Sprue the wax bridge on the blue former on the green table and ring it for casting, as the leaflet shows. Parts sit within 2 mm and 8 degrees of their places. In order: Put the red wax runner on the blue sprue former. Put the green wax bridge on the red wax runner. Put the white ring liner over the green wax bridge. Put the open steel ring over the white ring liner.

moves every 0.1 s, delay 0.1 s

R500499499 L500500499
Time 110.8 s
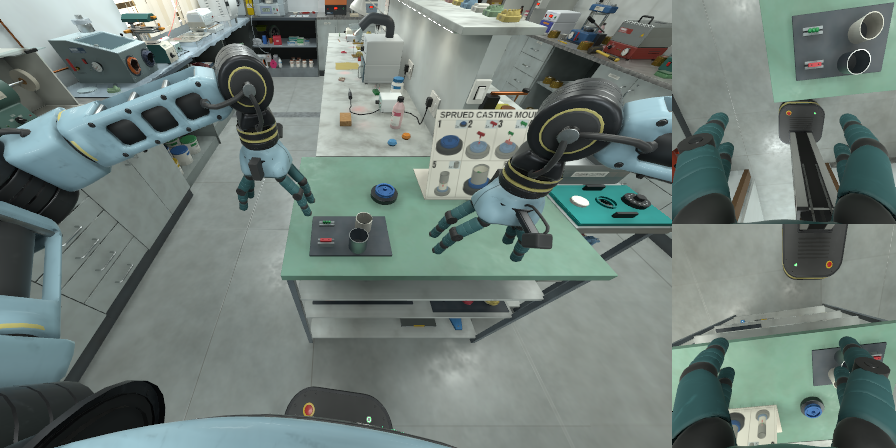C550 R562584308500600500401500512112t519434631i519566631m481566631r481434631e616528253 L470582333500600500599500488112t519566631i519434631m481434631r481566631e404544298

B501500504
B504499515
R499500499 B509498530
L499500500 B514497544
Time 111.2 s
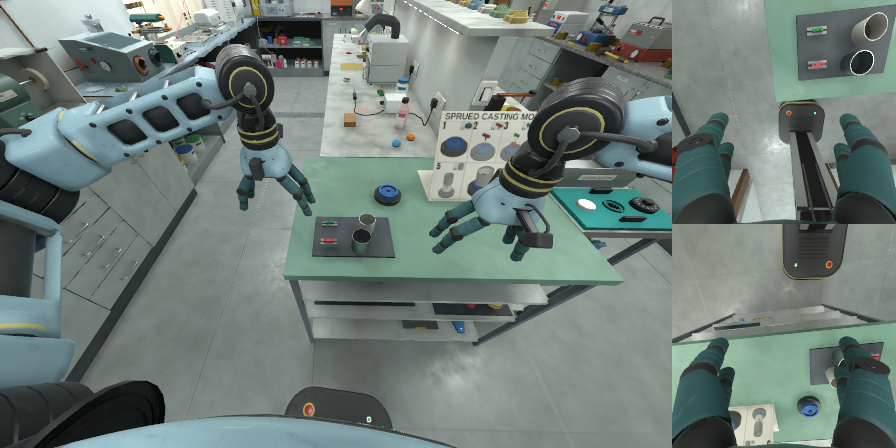C550 R562584308500600500401500512112t519434631i519566631m481566631r481434631e616528254 L470582334500600500599500488112t519566631i519434631m481434631r481566631e404544299

B517497556
B520497565
B522497570
B522497573
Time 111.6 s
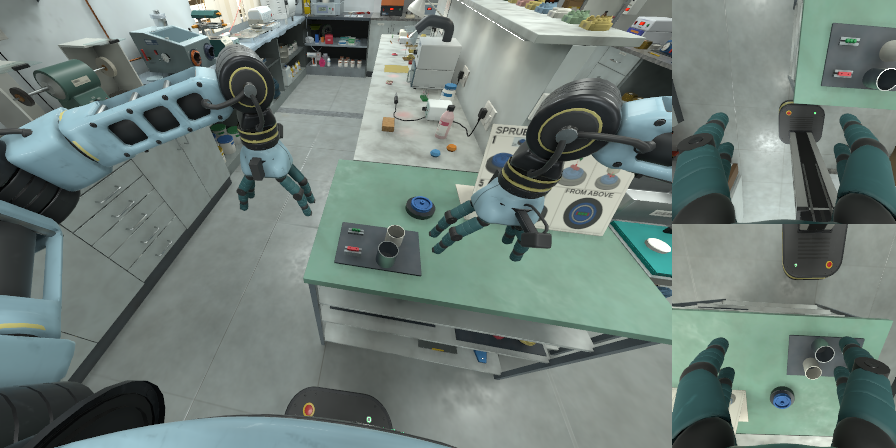C550 R562584308500600500401500512112t519434631i519566631m481566631r481434631e616528253 L470582333500600500599500488112t519566631i519434631m481434631r481566631e404544298

B521497573
B520496569
L499499498 B519497561
B516497551
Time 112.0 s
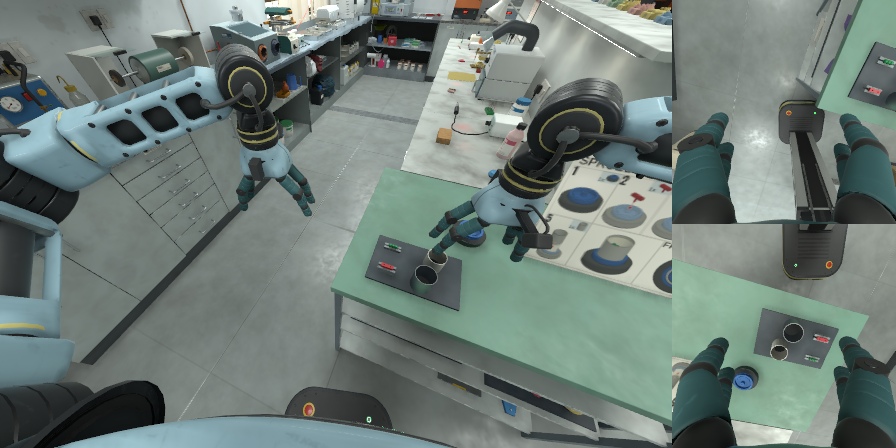C550 R562584308500600500401500512112t519434631i519566631m481566631r481434631e617528249 L470582333500600500599500488112t519566631i519434631m481434631r481566631e406544299

B512498538
B507499524
hold
hold
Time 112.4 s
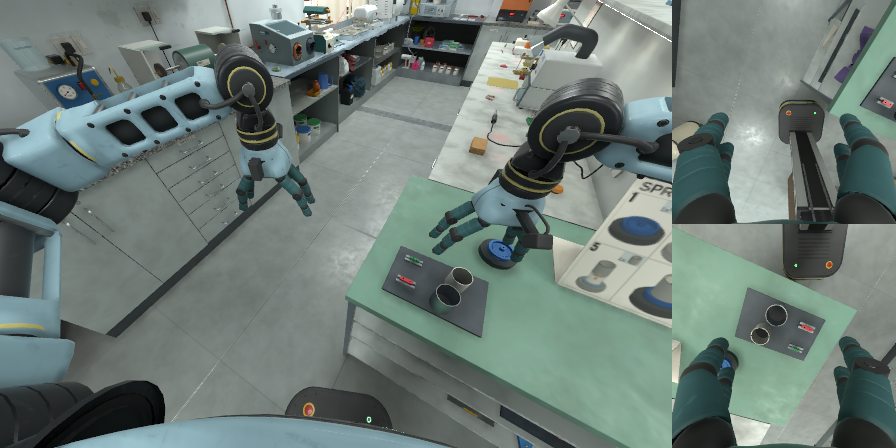C550 R562584307500600500401500512112t519434631i519566631m481566631r481434631e616528252 L470582333500600500599500488112t519566631i519434631m481434631r481566631e404544297

hold
hold
hold
hold
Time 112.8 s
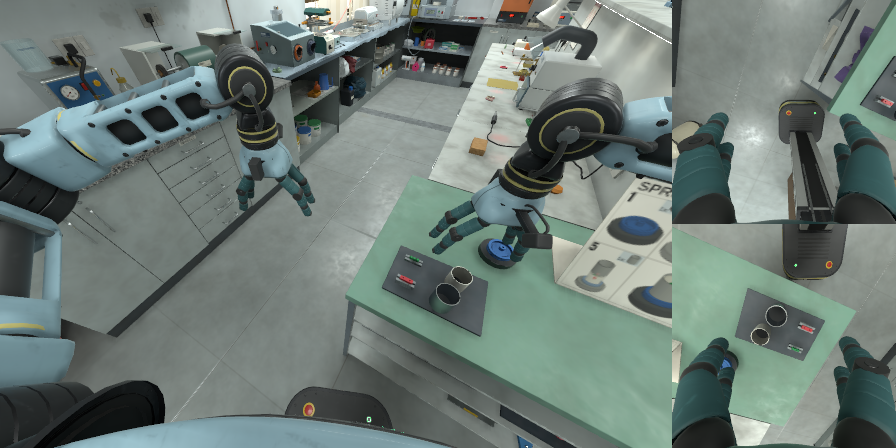C550 R562584308500600500401500512112t519434631i519566631m481566631r481434631e616528253 L470582333500600500599500488112t519566631i519434631m481434631r481566631e404544298

hold
hold
hold
hold
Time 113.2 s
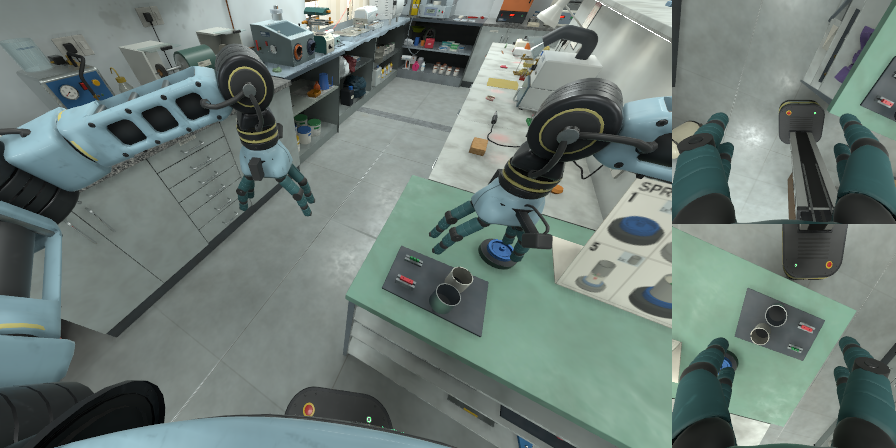C550 R562584308500600500401500512112t519434631i519566631m481566631r481434631e616528253 L470582333500600500599500488112t519566631i519434631m481434631r481566631e404544298

Rt500501500i500499500m500499500r500501500
R497502500500497500500t500512500i500488500m500488500r500512500
R495505502500493500500
R491511504500485500500t500511500i500489500m500489500r500511500
R487516507500477500500t500511499i500490499m500490499r500510499
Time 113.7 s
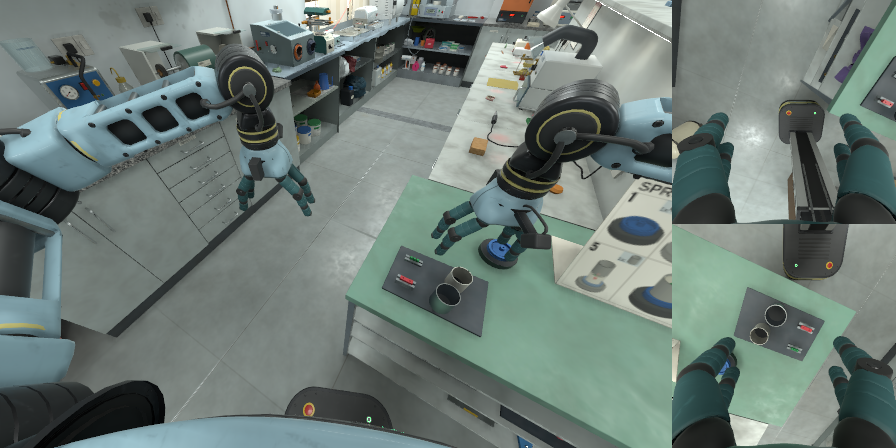C550 R561585308500600500400500508094t519445631i519556632m481556632r481444632e615528255 L470582333500600500599500488112t519566631i519434631m481434631r481566631e404544298

R481524510500468500500t500511500i500489500m500489500r500511500
R476531513501460500500t500511500i500489500m500489500r500511500
R472539515501454500500t500512500i500489500m500489500r500511500
R470546517501450501500t500512500i500489500m500489500r500511500e479512535
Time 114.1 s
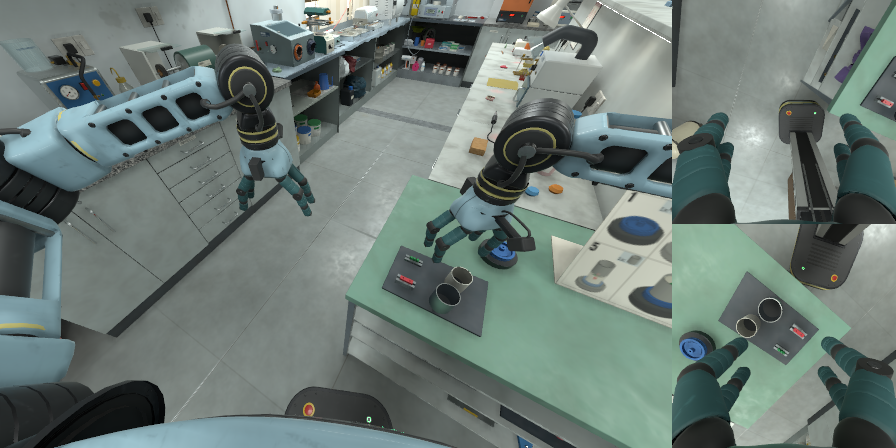C550 R556593312501600499404500473070t519458631i519544631m481544631r481456631e612530263 L470582333500600500599500488112t519566631i519434631m481434631r481566631e404544298

R469555517501449501500t500512500i500489500m500489500r500511500e476516537
R470561516501450501500t500512500i500488500m500488500r500512500
R475562512501457501500t500512500i500488500m500488500r500512500
R481558509501467501500t500511500i500488500m500488500r500512500
